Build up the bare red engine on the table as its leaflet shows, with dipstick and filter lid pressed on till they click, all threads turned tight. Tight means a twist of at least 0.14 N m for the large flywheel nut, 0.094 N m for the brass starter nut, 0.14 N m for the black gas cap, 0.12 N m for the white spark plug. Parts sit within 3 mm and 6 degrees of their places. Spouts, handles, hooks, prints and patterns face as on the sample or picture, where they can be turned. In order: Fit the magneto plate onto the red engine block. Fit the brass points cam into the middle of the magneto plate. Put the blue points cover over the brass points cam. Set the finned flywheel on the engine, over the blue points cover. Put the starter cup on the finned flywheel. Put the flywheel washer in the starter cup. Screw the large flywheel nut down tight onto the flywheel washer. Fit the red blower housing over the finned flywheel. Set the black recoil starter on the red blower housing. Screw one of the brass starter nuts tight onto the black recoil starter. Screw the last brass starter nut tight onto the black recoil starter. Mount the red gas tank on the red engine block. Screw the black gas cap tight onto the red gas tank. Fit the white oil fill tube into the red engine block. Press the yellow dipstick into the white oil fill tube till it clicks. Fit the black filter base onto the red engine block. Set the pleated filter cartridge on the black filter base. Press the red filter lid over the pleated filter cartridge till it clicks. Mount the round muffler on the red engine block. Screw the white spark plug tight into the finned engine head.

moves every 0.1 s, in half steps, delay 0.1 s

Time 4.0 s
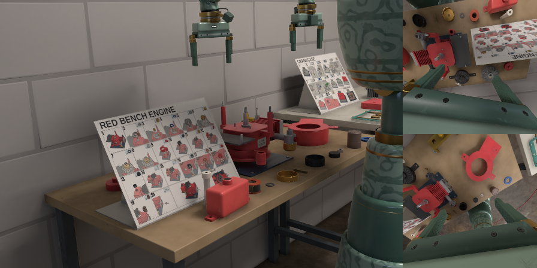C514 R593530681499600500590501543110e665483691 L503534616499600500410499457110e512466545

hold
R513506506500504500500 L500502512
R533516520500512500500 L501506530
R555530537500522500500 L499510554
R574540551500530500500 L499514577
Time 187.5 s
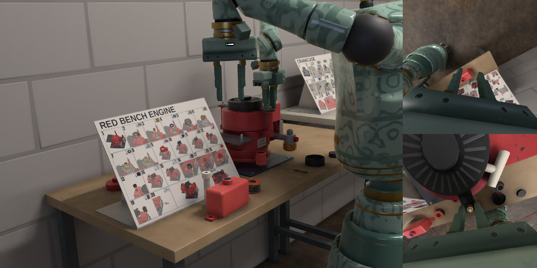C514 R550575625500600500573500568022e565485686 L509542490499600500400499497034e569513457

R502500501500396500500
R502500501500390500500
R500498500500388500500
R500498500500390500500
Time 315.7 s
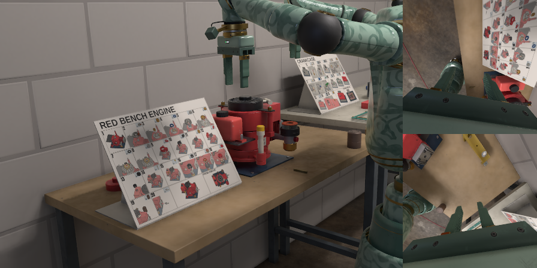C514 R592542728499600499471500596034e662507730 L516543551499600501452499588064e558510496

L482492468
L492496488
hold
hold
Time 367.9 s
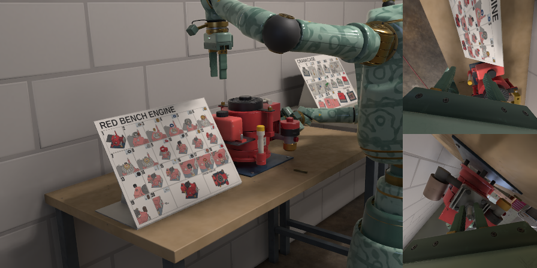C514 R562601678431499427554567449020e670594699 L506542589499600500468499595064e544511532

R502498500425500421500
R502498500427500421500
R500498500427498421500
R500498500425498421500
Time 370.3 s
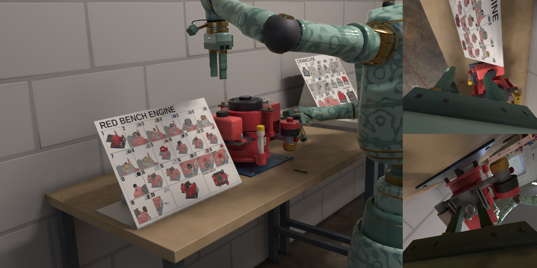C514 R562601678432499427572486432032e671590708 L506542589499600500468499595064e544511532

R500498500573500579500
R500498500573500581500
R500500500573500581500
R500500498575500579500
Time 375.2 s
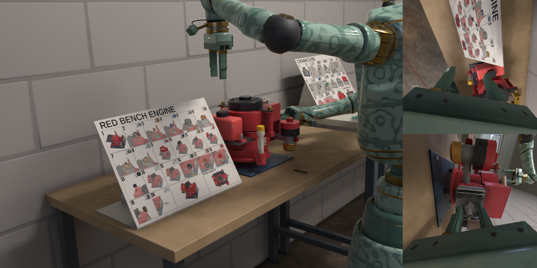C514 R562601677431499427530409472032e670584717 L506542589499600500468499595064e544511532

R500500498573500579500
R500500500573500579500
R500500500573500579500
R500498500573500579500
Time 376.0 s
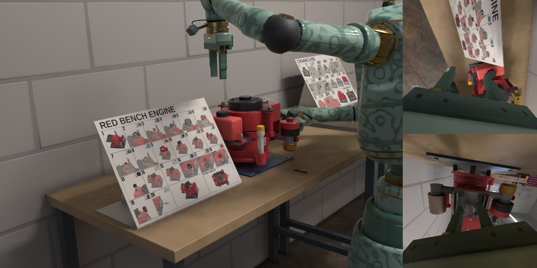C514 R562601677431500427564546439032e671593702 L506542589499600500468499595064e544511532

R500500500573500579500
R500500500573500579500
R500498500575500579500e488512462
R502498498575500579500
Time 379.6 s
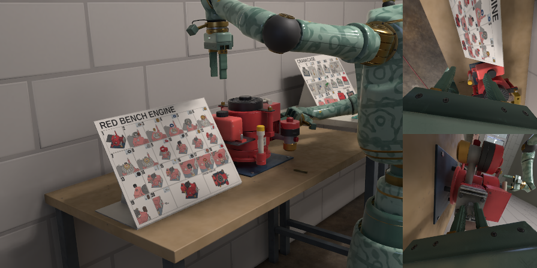C514 R562601677432499427527407476020e670585715 L507542589499600500468499595064e544511532

R500498500486500484500
hold
hold
R500498500502500502512
R500498500508500508500
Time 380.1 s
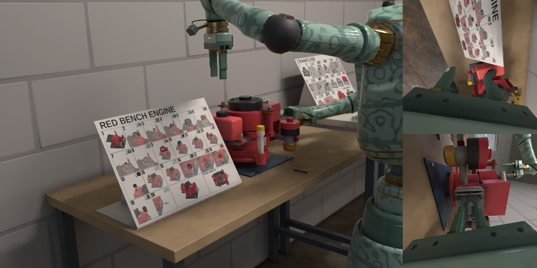C514 R562601677432499427514402488020e670584718 L506542589499600500468499595064e544511532

R500498500532500534500
R502500498557500561500
R502500498569500575500
R500500500573500579500
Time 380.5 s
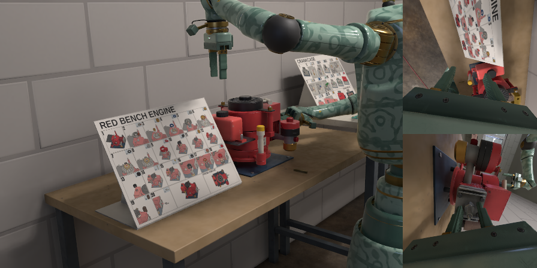C514 R562601677432499427537413467032e670586715 L506542589499600500468499595064e544511532

R500500500573500579500
R500500500573500579500
R500500500575500579500
R500500500575500579500
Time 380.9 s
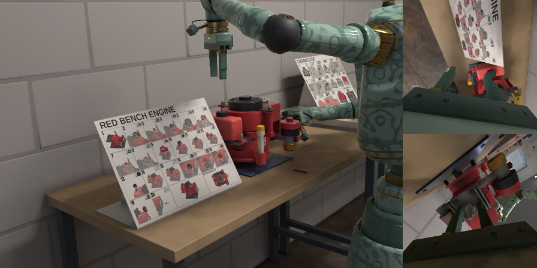C514 R562601677432499427571476434032e671590708 L506542589499600500468499595064e544511532

R502498500573500579500
R502498498573500579500
R500498498573500579500
R500500500573500579500
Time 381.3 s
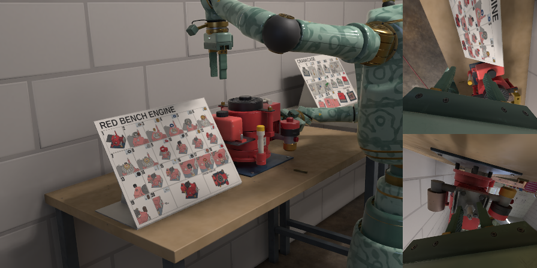C514 R562601677431500427561555442032e670594700 L506542589499600500468499595064e544511532

R500500500575500579500
R500500500575500579500e486510462
R500498500573498579500
R500498498573500579500
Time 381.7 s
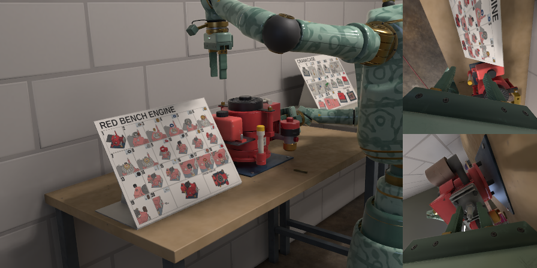C514 R562601677431499428512598488032e668597692 L506542589499600500468499595064e544511532

R500500498575500579500
R502498500575500579500
R502498500573500579500e484504468
R500500500569500573500
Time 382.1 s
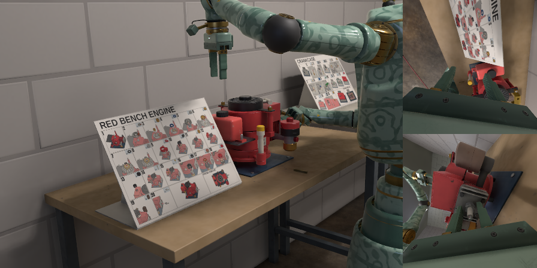C514 R562601677431499428456580541032e666598686 L506542589499600500468499595064e544511532

R500500500543500547500
R500498500
R500498500502500502500
hold
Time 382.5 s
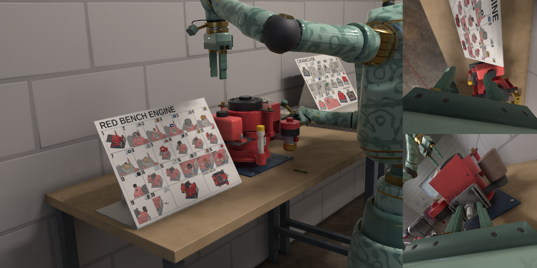C514 R562601677431499427434543562032e664598682 L506542589499600500468499595064e544511532

R500498500500500500468
R502498500498500498500
R502500500492500492500
R500500500468500466500
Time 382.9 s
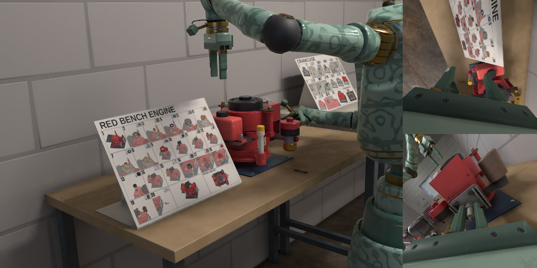C514 R562601677431499428434544562020e664598682 L507542589499600500468499595064e544511532

R500500500443500439500
R502500500431500425500e512498524
R502500500427500421500
R502500498427500421500
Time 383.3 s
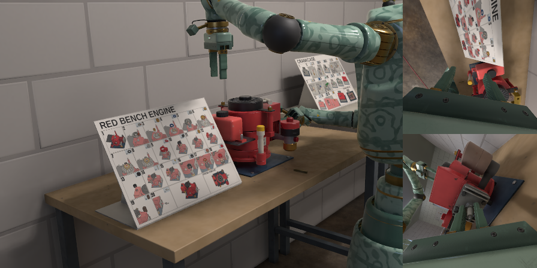C514 R562601677431499428459583538020e666598686 L507542589499600500468499595064e544511532

R502500498427500421500
R502498498427500421500
R502498498427498421500
R502498498425498421500
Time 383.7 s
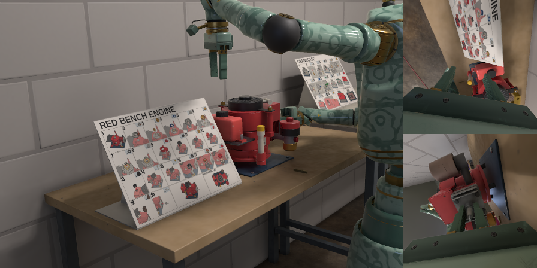C514 R562601677431499428515598484020e668596693 L506542589499600500468499595064e544511532

R502498498425500421500e508490530
R502498498427500421500
R502496498427498421500
R502496498427498421500
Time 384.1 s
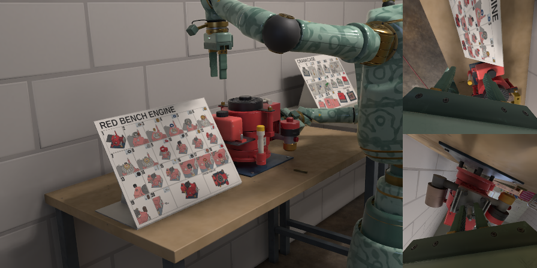C514 R562602677431499428562551440020e670594700 L506542589499600500468499595064e544511532

R502496500427500421500
R500496500427500421500
R500496500427500421500
R500496500425500421500
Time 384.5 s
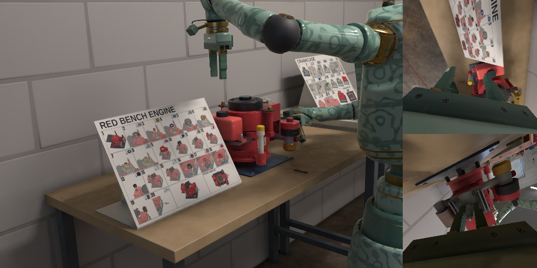C514 R562601677431500427570472434020e671590708 L506542589499600500468499595064e544511532

R500496500425500421500
R500496500427500421500
R500496500433500427500
R500498500459500455500
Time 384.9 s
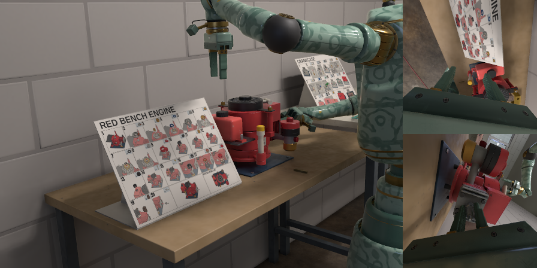C514 R562601677432499427534411470020e670586715 L507542589499600500468499595064e544511532

R500498500484500484500
hold
hold
R500498500502500502512
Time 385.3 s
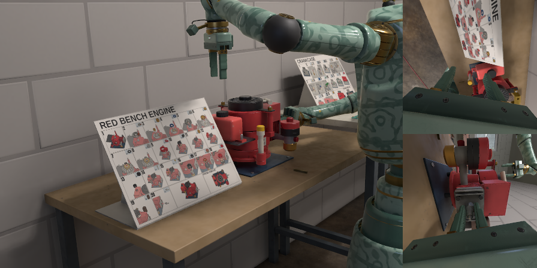C514 R562601677432499427514402488020e670584717 L507542589499600500468499595064e544511532

R500498500508500510500
R500498500532500534500
R500500500557500561500
R500500500571500575500
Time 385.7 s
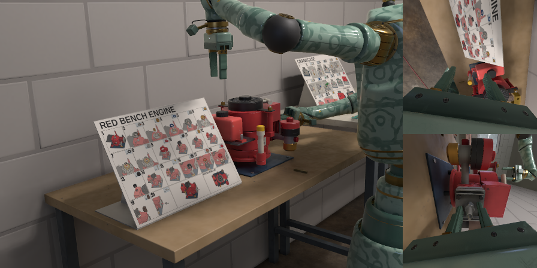C514 R561601677432499427525406478032e670585716 L506542589499600500468499595064e544511532

R502500500573500579500
R502500500573500579500
R500500498573500579500
R500500498573500579500
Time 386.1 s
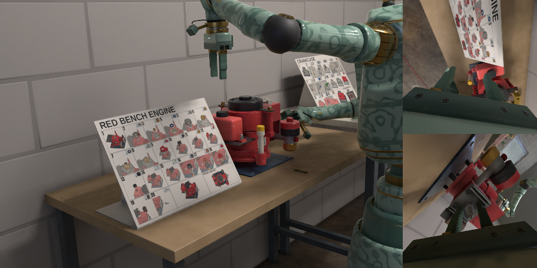C514 R562601677432499427566458438032e671589709 L506542589499600500468499595064e544511532

R500498500573500579500
R502498500573500579500
R502500498575500579500
R500500498575500579500
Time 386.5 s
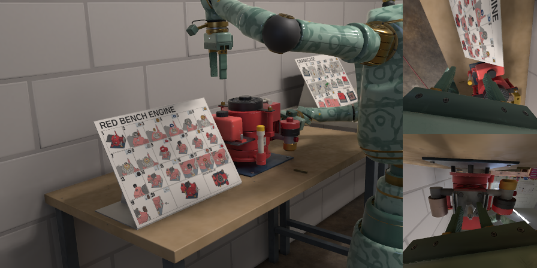C514 R562601677431499427568537436032e670593702 L506542589499600500468499595064e544511532

R500498500573500579500e490514460
R500498500573500579500
R500500500573500579500
R500500500573500579500
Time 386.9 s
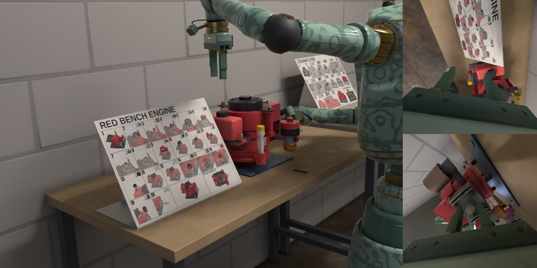C514 R562601677431499428526593474032e669596694 L506542589499600500468499595064e544511532

R500498500575500579500
R500498500575500579500e486506466
R502498500573500579500
R502500498573500579500
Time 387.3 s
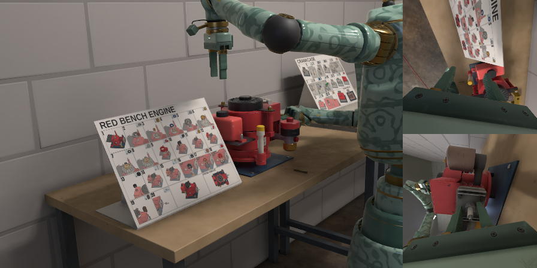C514 R562601677431499428468590529032e666598687 L506542589499600500468499595064e544511532

R500498498569500573500
R500500500543500545500
R500500500516500516500
R500498500
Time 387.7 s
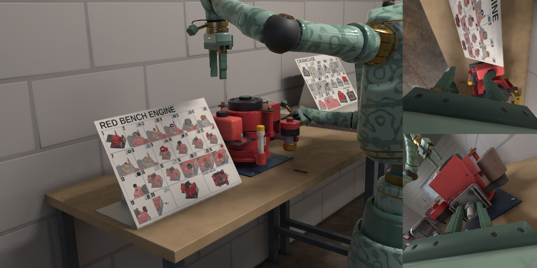C514 R562601677431499428435544562032e664598682 L506542589499600500468499595064e544511532

hold
hold
hold
R500500500498500498468
R500500500492500492500
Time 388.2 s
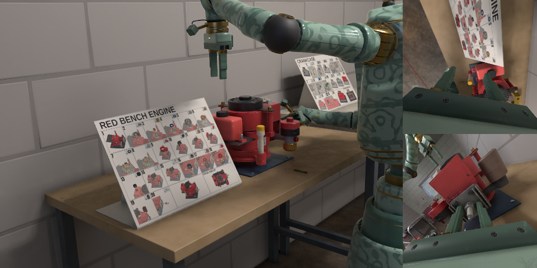C514 R562601677431499428434543562032e664598682 L506542589499600500468499595064e544511532

R502498500468500468500e504500506
R500500500443500439500
R500500500431500425500
R502498500524500524500
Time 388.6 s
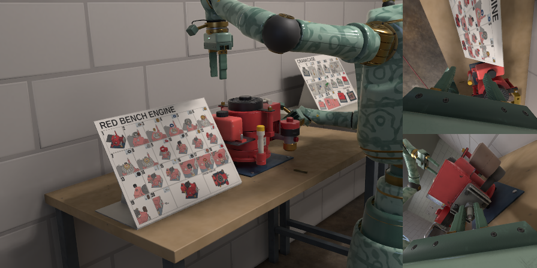C514 R562601677431499428448570549020e665598684 L506542589499600500468499595064e544511532

hold
hold
hold
hold
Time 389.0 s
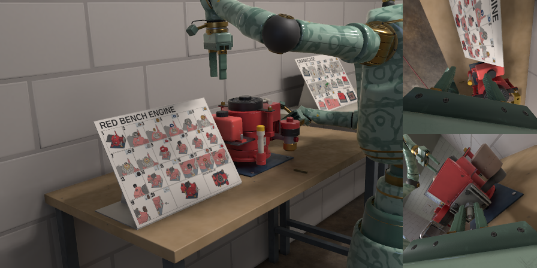C514 R562601677431499428441558556020e664598683 L506542589499600500468499595064e544511532

R500500500488500488500
R500500500474500474500
R500500500468500468500
R500500500470500470500
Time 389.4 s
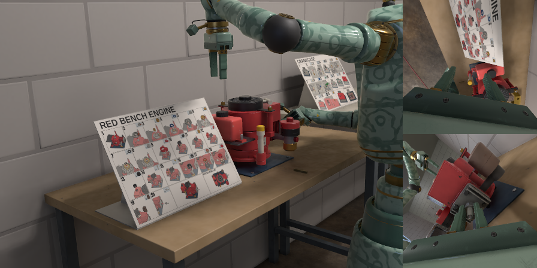C514 R562601677431499428447568550020e665598684 L507542589499600500468499595064e544511532

R500498500480500480500e502500500
hold
hold
hold
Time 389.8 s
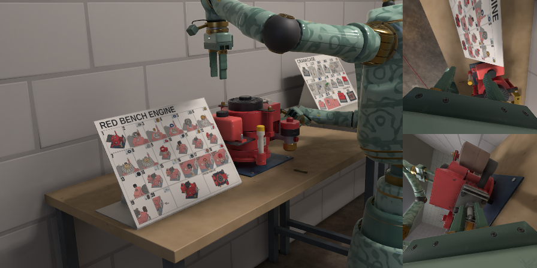C514 R562601677431499428457581540021e665598685 L506542589499600500468499595064e544511532

R502500500498500498510
R502500500498500498509
hold
hold
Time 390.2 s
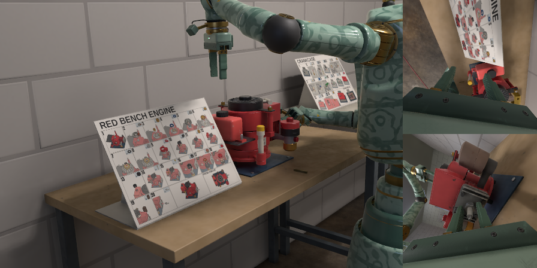C514 R562601677431499428457581540030e665598685 L506542589499600500468499595064e544511532

R506498506
R520498520
R532498530
R536500536
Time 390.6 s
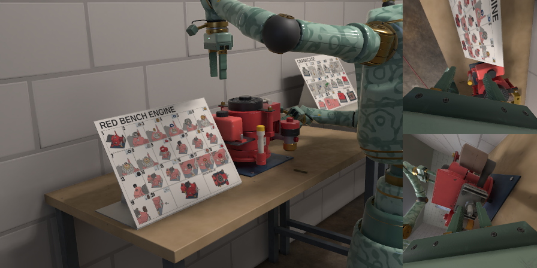C514 R564601680431499428458581540030e667598686 L506542589499600500468499595064e544511532

R538498538
R541494544
R539480542
R532460534
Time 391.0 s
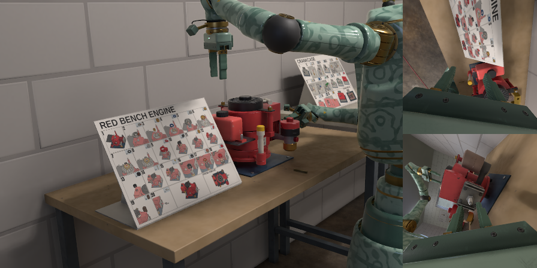C514 R573600689431499428458581540030e673597692 L506542589499600500468499595064e544511532

R522452520
R514454510
R508466506
hold
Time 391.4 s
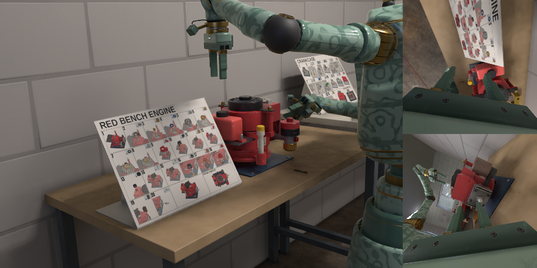C514 R577591693431500428458581540030e678596697 L506542589499600500468499595064e544511532

R500496500
hold
hold
hold
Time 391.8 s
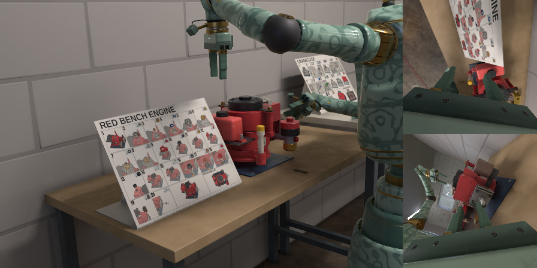C514 R577590693431499428458581540030e679595698 L506542589499600500468499595064e544511532

hold
hold
hold
hold
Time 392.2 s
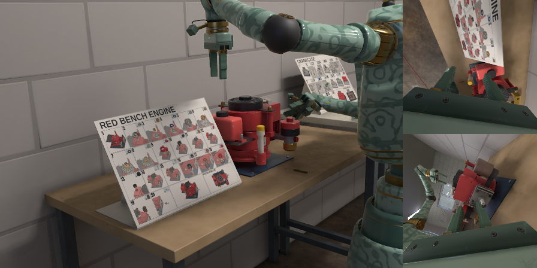C514 R577590693431499428457581540030e679595698 L506542589499600500468499595064e544511532

done
